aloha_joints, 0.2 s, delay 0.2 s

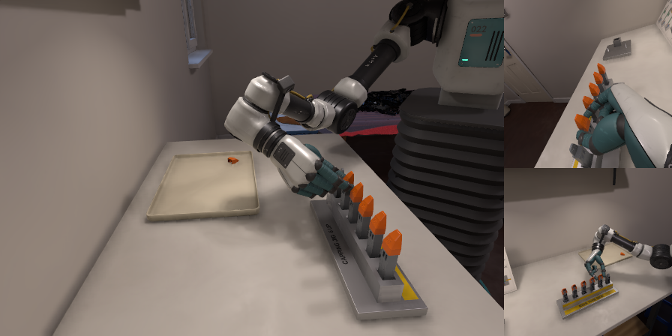R joints 48 20 71 83 -102 1, 557 -163 101, -51 68 -53, 80 60 0, 12, tips 15 28 124, 16 66 125, 7 43 69, -10 40 60, -22 40 54. Torso joints 268. Base. Camera 1033 -25 366, -73 -53 -44, -57 82 -4
[0.845, 0.344, 1.245, 1.453, -1.778, 0.019, 0.12, 0.015, 0.028, 0.124, 0.016, 0.066, 0.125, 0.007, 0.043, 0.069, -0.010, 0.040, 0.060, -0.022, 0.040, 0.054, 0.268, 0.000, 0.000, 0.000]

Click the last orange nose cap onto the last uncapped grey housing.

[0.849, 0.344, 1.245, 1.454, -1.780, 0.023, 0.19, 0.015, 0.024, 0.124, 0.015, 0.070, 0.125, 0.006, 0.044, 0.074, -0.010, 0.040, 0.064, -0.021, 0.039, 0.058, 0.268, 0.000, 0.000, 0.000]
